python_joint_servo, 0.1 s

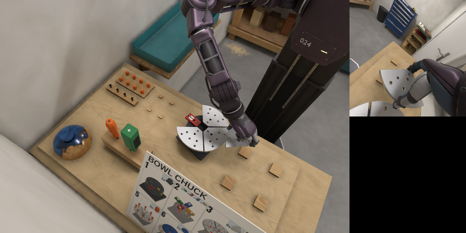R joints 96 34 -122 103 120 -30 -48, 434 -14 171, 0 1 -100, -5 100 1, 76, tips 12 -5 104, 20 84 105, 5 84 105, -8 36 47, -18 35 43. Torso joints 799. Base. Camera 840 38 854, -39 -33 -86, -67 74 2
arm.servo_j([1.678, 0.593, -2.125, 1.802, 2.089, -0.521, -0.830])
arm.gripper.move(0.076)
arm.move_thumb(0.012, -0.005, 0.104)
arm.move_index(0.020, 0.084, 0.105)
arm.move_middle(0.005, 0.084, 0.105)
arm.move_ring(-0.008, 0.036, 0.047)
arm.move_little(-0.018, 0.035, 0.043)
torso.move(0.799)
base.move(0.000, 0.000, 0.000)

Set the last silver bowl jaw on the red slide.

arm.servo_j([1.671, 0.617, -2.117, 1.804, 2.097, -0.531, -0.854])
arm.gripper.move(0.062)
arm.move_thumb(0.014, 0.020, 0.105)
arm.move_index(0.019, 0.071, 0.107)
arm.move_middle(0.006, 0.072, 0.105)
arm.move_ring(-0.009, 0.036, 0.047)
base.move(0.008, -0.027, -0.026)
